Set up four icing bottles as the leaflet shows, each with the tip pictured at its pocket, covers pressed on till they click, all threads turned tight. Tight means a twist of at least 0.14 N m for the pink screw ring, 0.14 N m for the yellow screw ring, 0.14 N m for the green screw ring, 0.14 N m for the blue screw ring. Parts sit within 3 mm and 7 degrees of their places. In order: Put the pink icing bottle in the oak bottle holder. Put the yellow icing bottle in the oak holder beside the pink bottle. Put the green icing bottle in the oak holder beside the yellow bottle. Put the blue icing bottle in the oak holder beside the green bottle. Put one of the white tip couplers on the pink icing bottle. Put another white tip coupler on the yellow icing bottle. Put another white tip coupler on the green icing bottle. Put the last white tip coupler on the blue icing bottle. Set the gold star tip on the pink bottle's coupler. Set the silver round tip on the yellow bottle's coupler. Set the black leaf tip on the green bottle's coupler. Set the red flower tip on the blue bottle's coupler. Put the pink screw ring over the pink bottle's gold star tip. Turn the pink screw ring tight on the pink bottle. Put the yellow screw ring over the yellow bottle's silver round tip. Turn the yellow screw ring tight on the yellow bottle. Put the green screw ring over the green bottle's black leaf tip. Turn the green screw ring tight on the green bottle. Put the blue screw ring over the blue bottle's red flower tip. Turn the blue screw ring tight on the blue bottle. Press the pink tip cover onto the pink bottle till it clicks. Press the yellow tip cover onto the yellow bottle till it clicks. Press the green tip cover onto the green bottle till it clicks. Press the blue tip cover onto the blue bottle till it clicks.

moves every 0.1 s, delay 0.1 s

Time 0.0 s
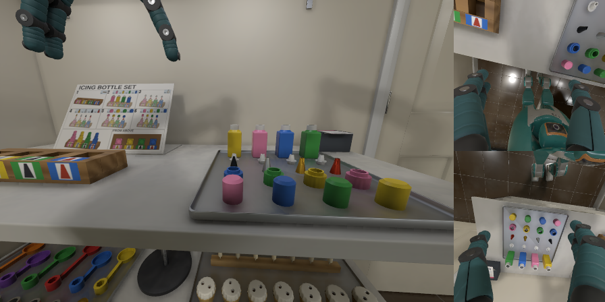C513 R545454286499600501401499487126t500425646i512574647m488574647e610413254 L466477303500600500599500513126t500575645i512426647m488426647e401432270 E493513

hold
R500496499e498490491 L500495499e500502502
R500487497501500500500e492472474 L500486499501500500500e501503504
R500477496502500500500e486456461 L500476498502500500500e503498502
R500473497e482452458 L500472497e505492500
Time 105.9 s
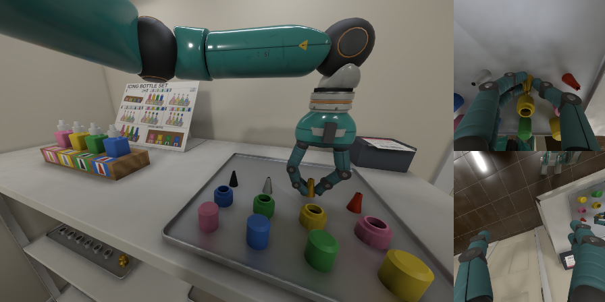C520 R607460233501600501422500563126t500425646i512574647m488574647e586416162 L541543315500600500593500464007t500512645i512489646m488486646e467482326 E539520

L468468511i500506498
L458476514
L452484516
L450488516
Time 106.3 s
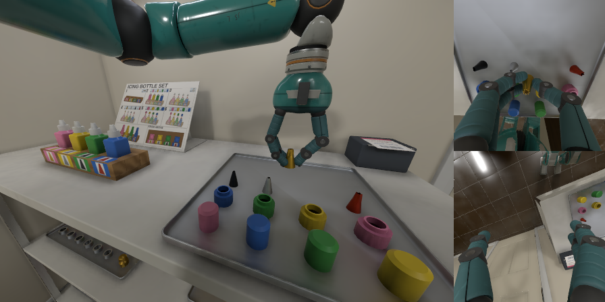C520 R607460233501600501422500563126t500425646i512574647m488574647e586416162 L528529319501600500593499464007t500512645i512489646m488486646e454475330 E539520

L450490516
L450492517
L450493517
L450492517
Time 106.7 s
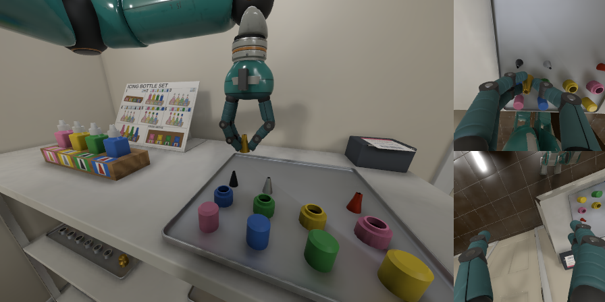C520 R607460233501600501422500563126t500425646i512574647m488574647e586416162 L506525327501600500593499464007t500512645i512489646m488486646e431470330 E539520

L450492517
L451492517
L450492517
L450492517
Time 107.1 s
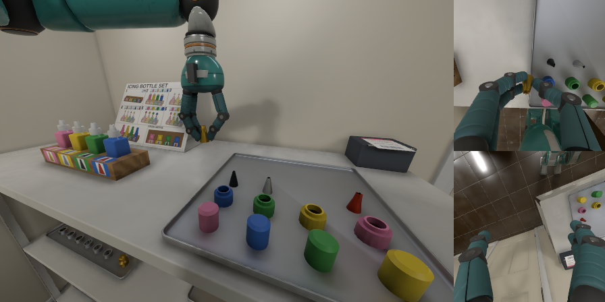C520 R607460233501600501422500563126t500425646i512574647m488574647e586416162 L484521334500600499593499464007t500512645i512489646m488486646e410464324 E539520

L450492517
L451492517
L451492516
L450492516
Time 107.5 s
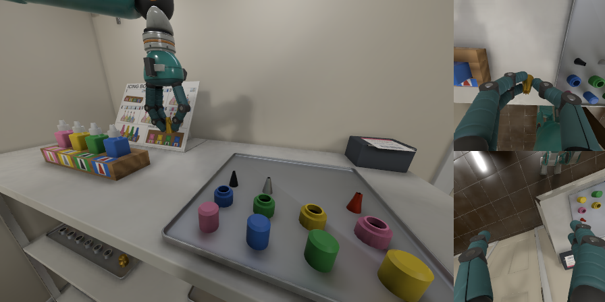C520 R607460233501600501422500563126t500425646i512574647m488574647e586416162 L462518341500600499593499464007t500512645i512489646m488486646e393454313 E539520

L450492517501500500500
L450493517
L450492517
L451492517e490489481
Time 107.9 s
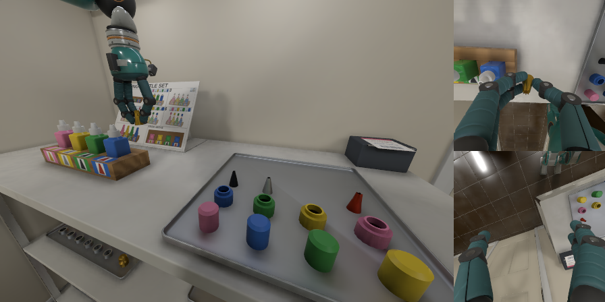C520 R607460233501600501422500563126t500425646i512574647m488574647e586416162 L440514349501600500593499464007t500512645i512489646m488486646e384444300 E539520

L451492518
L451492518
L450493517
L450492517
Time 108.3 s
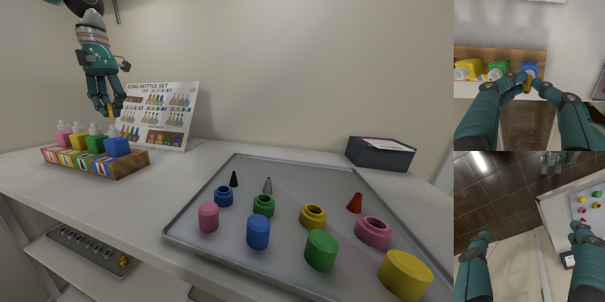C520 R607460233501600501422500563126t500425646i512574647m488574647e586416162 L418511356501600500593499464007t500512645i512489646m488486646e381440293 E539520

L450492517
L450492517
L450493517
L450494518
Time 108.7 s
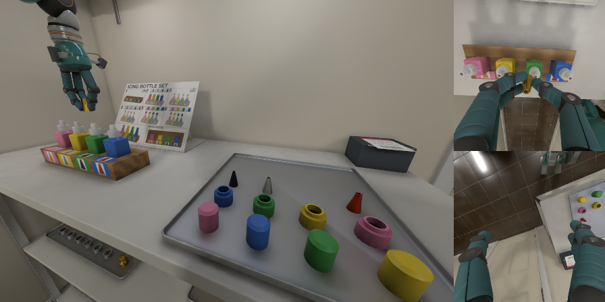C520 R607460233501600501422500563126t500425646i512574647m488574647e586416162 L396507364500600500593500464007t500512645i512489646m488486646e380439291 E539520

L450497517
L451500517
L458506515
L468511512
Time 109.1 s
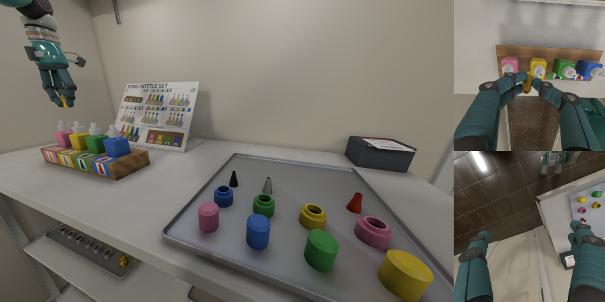C520 R607460233501600501422500563126t500425646i512574647m488574647e586416162 L374506371500600499593499464007t500512645i512489646m488486646e382444297 E539520

L481512507
L491510503
L497506501t500493498i500507497m500506498
L499504500501500500500
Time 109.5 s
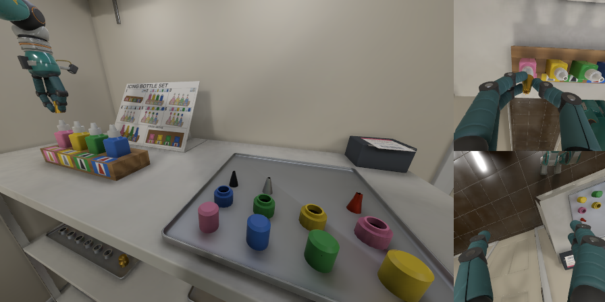C520 R607460233501600501422500563126t500425646i512574647m488574647e586416162 L365510374500600499593500464007t500512645i512489646m488486646e384449302 E539520

hold
L500501500
hold
hold
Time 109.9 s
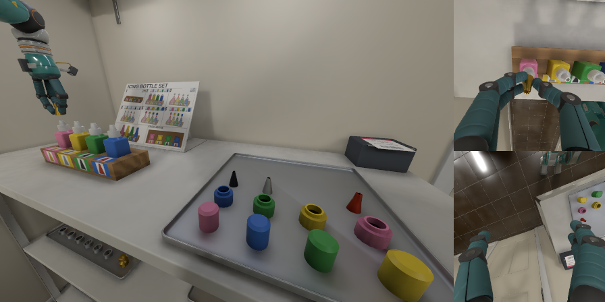C520 R607460233501600501422500563126t500425646i512574647m488574647e586416162 L365511374500600500593500464007t500512646i512490646m488486646e384449302 E539520

L500506499
L500512497
L500514498
L500512499
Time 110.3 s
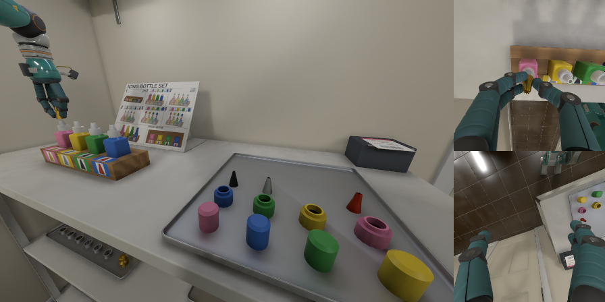C520 R607460233501600501422500563126t500425646i512574647m488574647e586416162 L365515374500600500593500464007t500512646i512490646m488486646e384449302 E539520

L501510500
L500507500
L500505500
hold
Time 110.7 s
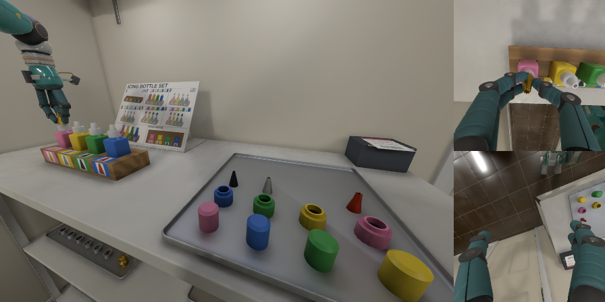C520 R607460233501600501422500563126t500425646i512574647m488574647e586416162 L365519373500600500593500464007t500512646i512490646m488486646e384449302 E539520

L500501500
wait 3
Lt500496498i500503498m500503499
Lt500501500i500501500m500501500
Lt500502500i500498500m500498500
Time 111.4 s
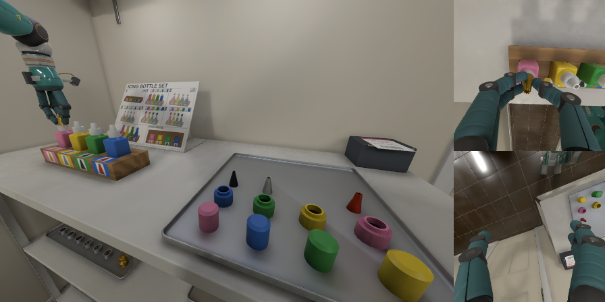C520 R607460233501600501422500563126t500425646i512574647m488574647e586416162 L365519373500600500593500464007t500513646i512489646m488486646e384449302 E539520

Lt500503500i500497500m500497500
Lt500503500i500496500m500496500
Lt500507500i500492500m500493500
Lm500495500
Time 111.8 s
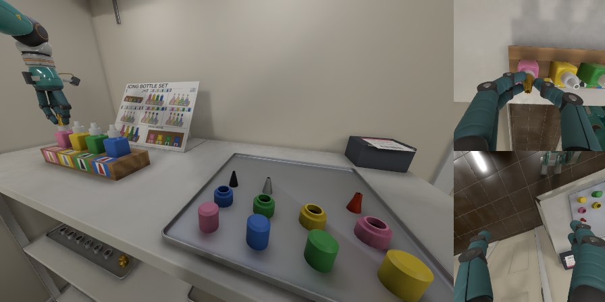C520 R607460233501600501422500563126t500425646i512574647m488574647e586416162 L365519373500600500593500464013t500516646i512487646m488484646e384449302 E539520

Lm500498500
L500498500
L500488500
L502476500
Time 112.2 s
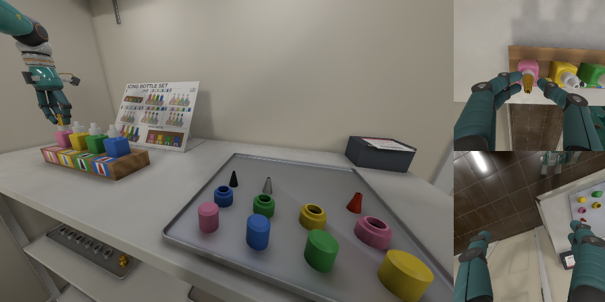C520 R607460233501600501422500563126t500425646i512574647m488574647e586416162 L365519373500600500593500464024t500522646i512480646m488480646e384449302 E539520

L509469497
L520470492m500499501
L535479487
L546490484e492486481
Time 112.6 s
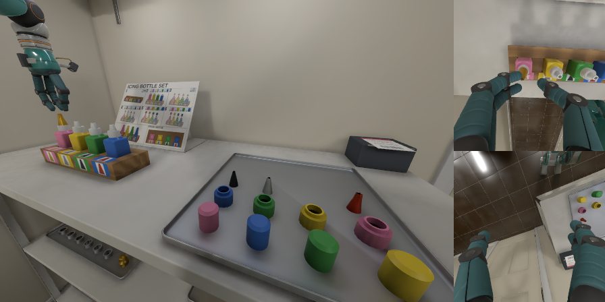C520 R607460233501600501422500563126t500425646i512574647m488574647e586416162 L369507372500600500593500464024t500522646i512480646m488480646e383445298 E539520

L551499483499500500500
L552504483
L551507483
L551509483
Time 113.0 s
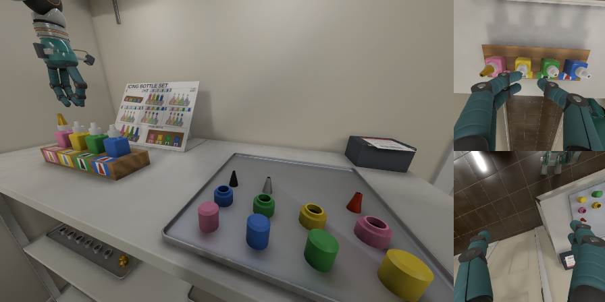C520 R607460233501600501422500563126t500425646i512574647m488574647e586416162 L390505365499600500593501464025t500522646i512480646m488479647e380439291 E539520

L551509482
L551508483
L551508483
L552509483
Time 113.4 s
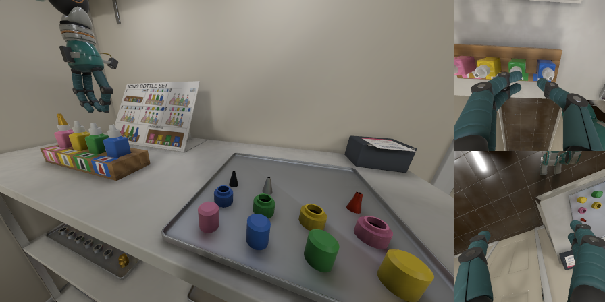C520 R607460233501600501422500563126t500425646i512574647m488574647e586416162 L413509358500600500593500464025t500522646i512480646m488479647e381438291 E539520

L552509483
L551509483
L550508483
L551508483
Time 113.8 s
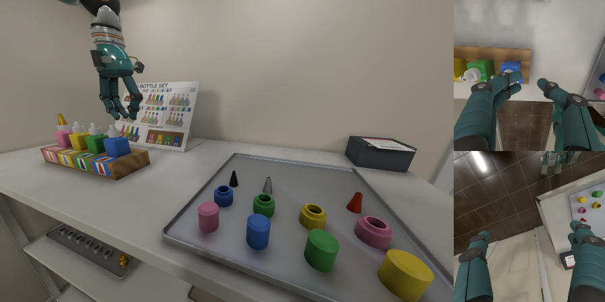C520 R607460233501600501422500563126t500425646i512574647m488574647e586416162 L436513350500600500593500464025t500522646i512480646m488479647e383442298 E539520

L551509484
L551509483
L551509483e528523531
L551508483e533522530
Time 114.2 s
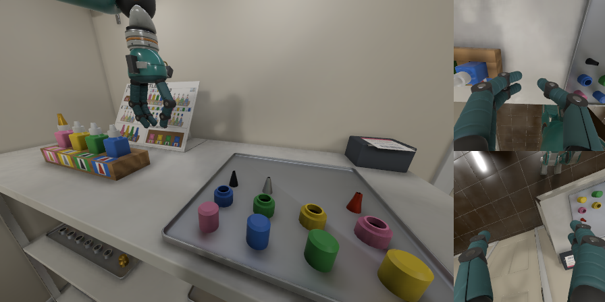C520 R607460233501600501422500563126t500425646i512574647m488574647e586416162 L458517343500600500593500464025t500522646i512480646m488479647e391452310 E539520

L552508483e538522529
L551509483
L551509484
L551510484
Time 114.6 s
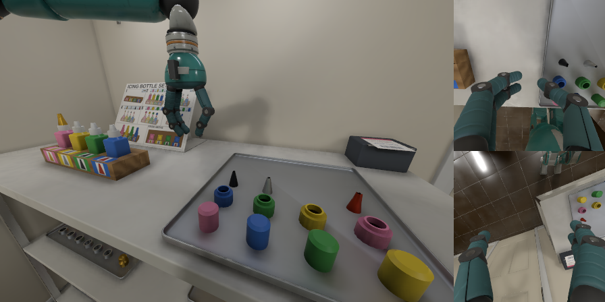C520 R607460233501600501422500563126t500425646i512574647m488574647e586416162 L481520335500600500593500464025t500522646i512480646m488479647e407462322 E539520

L551509483500500500500
L551510483
L551512483
L548515484
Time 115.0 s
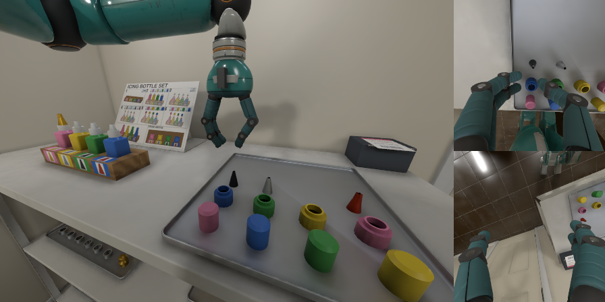C520 R607460233501600501422500563126t500425646i512574647m488574647e586416162 L503525328500600500593500464025t500522646i512480646m488479647e428471330 E539520

L540519487
L530521491
L517518495
L507512497
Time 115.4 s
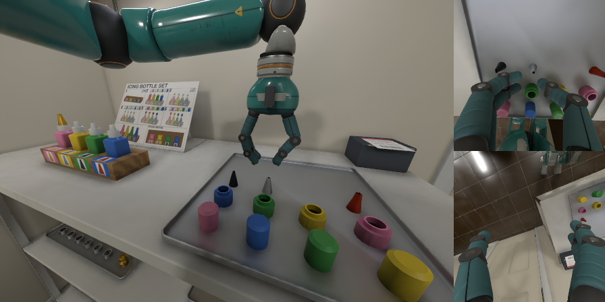C520 R607460233501600501422500563126t500425646i512574647m488574647e586416162 L521533322500600500593500464025t500522646i512480646m488479647e446477331 E539520

L502507499
L501504500
L500502500
hold
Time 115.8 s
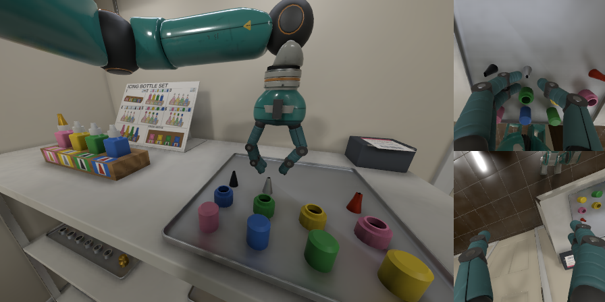C520 R607460233501600501422500563126t500425646i512574647m488574647e586416162 L523536322500600500593500464025t500522646i512480646m488479647e448479330 E539520

hold
L499507500
L499515500
L499521501
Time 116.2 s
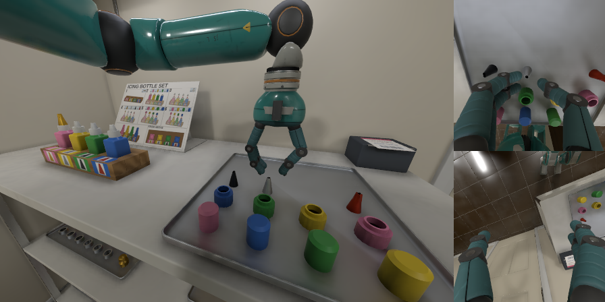C520 R607460233501600501422500563126t500425646i512574647m488574647e586416162 L523538322500600500593500464025t500522646i512480646m488479647e448480330 E539520

L500522501
L500520500
L500514500t500495500i500503501m500506500
L500507500t500494500i500504501
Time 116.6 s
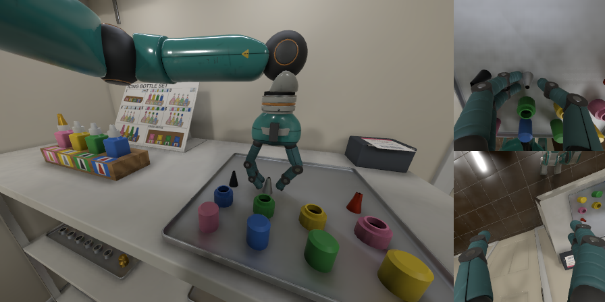C520 R607460233501600501422500563126t500425646i512574647m488574647e586416162 L522547322500600500593500464025t500522646i512480646m488479647e448485330 E539520

Li500504500m500506499
Lt500494500i500506500m500507500
Lt500494500i500506500m500506500
Lt500494500m500505500
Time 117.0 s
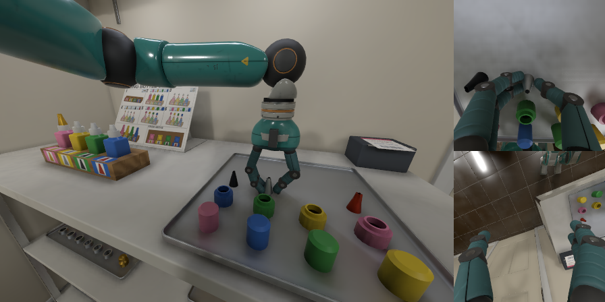C520 R607460233501600501422500563126t500425646i512574647m488574647e586416162 L522548322500600500593500464014t500516646i512484647m488485647e448485330 E539520

Lt500498499i500502499m500502499
Lt500495497i500504498m500504498
Lt500492496i500506497m500507497
L500499500t500490496i500507497m500507497
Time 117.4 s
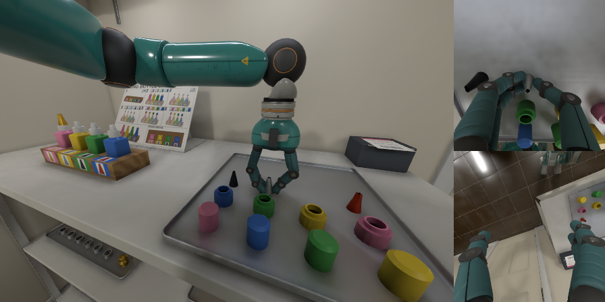C520 R607460233501600501422500563126t500425646i512574647m488574647e586416162 L522548322500600500593500464010t500514646i512486647m488487647e448485330 E539520

L499488500m500507497
L496476501
L484468505
L471465509e470475503
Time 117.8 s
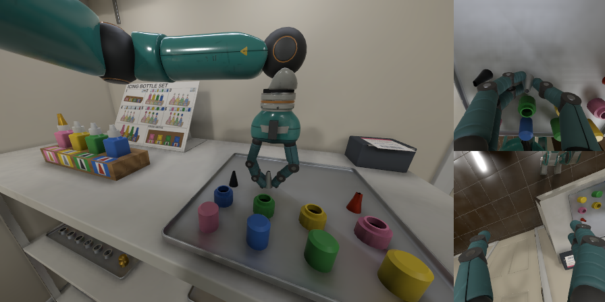C520 R607460233501600501422500563126t500425646i512574647m488574647e586416162 L522543322500600500593500464008t500513645i512487647m488488647e447483330 E539520

L460469513
L453477515
L450484515
L450487516
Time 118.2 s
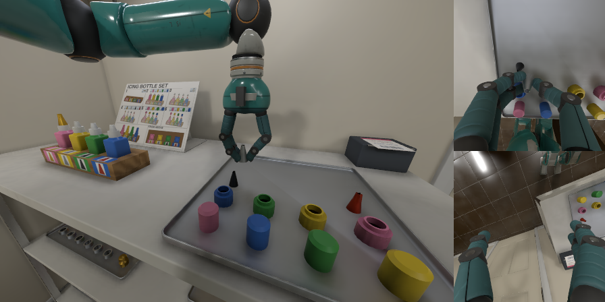C520 R607460233501600501422500563126t500425646i512574647m488574647e586416162 L505530327501600501593500464008t500513645i512487647m488488647e430473330 E539520

L449488516
L449488516
L449489516
L450489516
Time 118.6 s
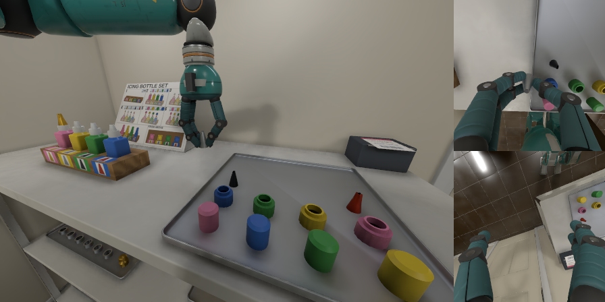C520 R607460233501600501422500563126t500425646i512574647m488574647e586416162 L483525334501600500593500464008t500513645i512487647m488488647e409465324 E539520

L449489516
L449488516
L449488516
L449489517
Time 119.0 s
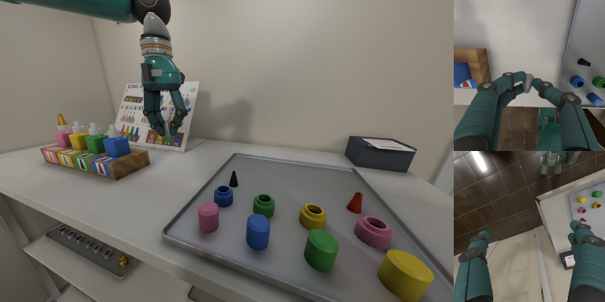C520 R607460233501600501422500563126t500425646i512574647m488574647e586416162 L461520341500600500593500464008t500513645i512487647m488488647e392454311 E539520

L449489517
L450489516
L450488516
L449488516e491488480
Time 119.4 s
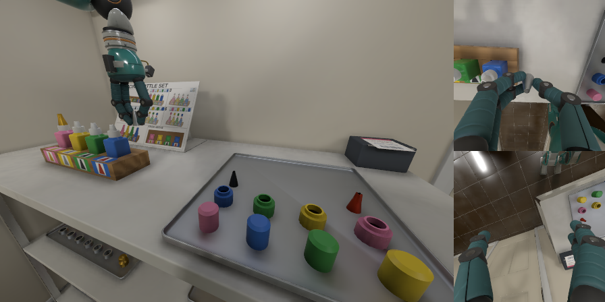C520 R607460233501600501422500563126t500425646i512574647m488574647e586416162 L438515348500600500593500464008t500513645i512487647m488488647e384443298 E539520

L449489516
L450489517
L449489517
L449490516
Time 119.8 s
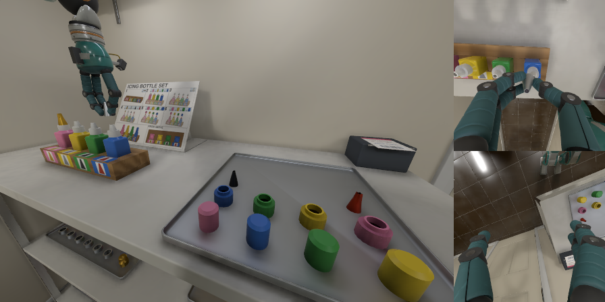C520 R607460233501600501422500563126t500425646i512574647m488574647e586416162 L416509356500600500593500464008t500513645i512487647m488488647e380438291 E539520

L449492516
L449495516
L456502515
L466509512
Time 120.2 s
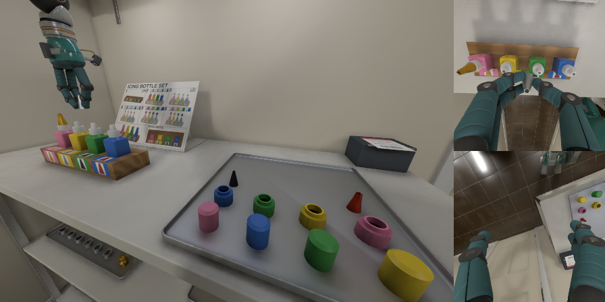C520 R607460233501600501422500563126t500425646i512574647m488574647e586416162 L393506363500600500593500464008t500513645i512487647m488488647e380438290 E539520

L480512507
L491510503
L498507501
L500504500
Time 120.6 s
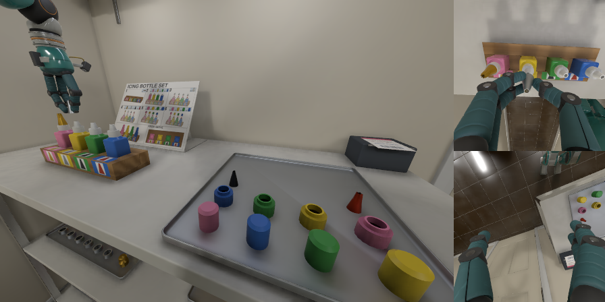C520 R607460233501600501422500563126t500425646i512574647m488574647e586416162 L383510366500600499593500464008t500513645i512487647m488488647e381440292 E539520

hold
L500501500
hold
hold
hold
